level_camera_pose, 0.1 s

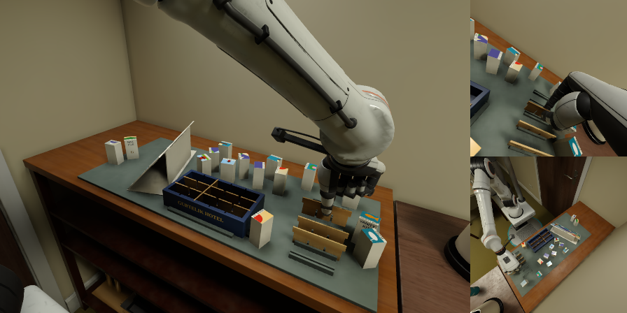R 233 357 465, 4 100 6, 55 -7 83, 0, tips 21 56 176, 23 74 178, 9 62 97, -14 57 86, -30 57 78. Base. Camera 436, 2 46 89, 100 -5 0
R558589366504600506555493583000t500500500i500500500m500500500r500500500l500500500 B500500500

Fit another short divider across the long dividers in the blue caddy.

R552582368503600507541493591000t502513496i503487494m500500496r499501496l500501497
